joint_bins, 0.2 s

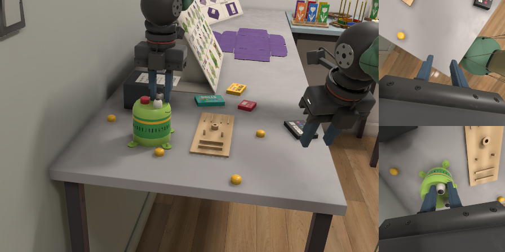R joints 107 20 -120 83 -71 69 -20, 879 -30 105, 0 0 -100, -97 24 0, 24. L joints 87 65 -92 133 90 -66 -13, 578 192 117, 6 -37 -93, -98 -18 1, 38. Torso joints 609. Camera 862 858 474, -6 -89 -45, -100 4 4

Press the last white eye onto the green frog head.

128 128 128 128 128 128 128 78 128 128 128 128 128 128 128 87 128
